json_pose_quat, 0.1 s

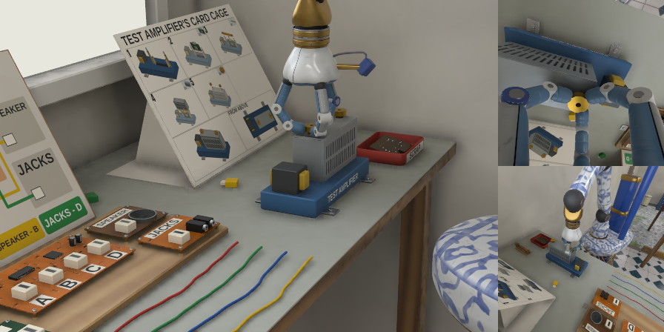R 450 131 111, 0 -1 -100, -8 100 -1, 20, tips 0 -21 132, 14 7 132, -14 10 132. Camera -461 1105 503, 70 -64 -32, -68 -73 -2
{"arm": {"position": [0.450, 0.131, 0.111], "rotation": [0.000, -0.040, 0.999, -0.003], "gripper": 0.020, "thumb": [0.000, -0.021, 0.132], "index": [0.014, 0.007, 0.132], "middle": [-0.014, 0.010, 0.132]}}

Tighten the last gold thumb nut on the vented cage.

{"arm": {"position": [0.453, 0.130, 0.112], "rotation": [-0.001, 0.229, 0.973, -0.003], "gripper": 0.005, "thumb": [0.000, -0.015, 0.129], "index": [0.002, 0.003, 0.124], "middle": [-0.005, 0.002, 0.125]}}
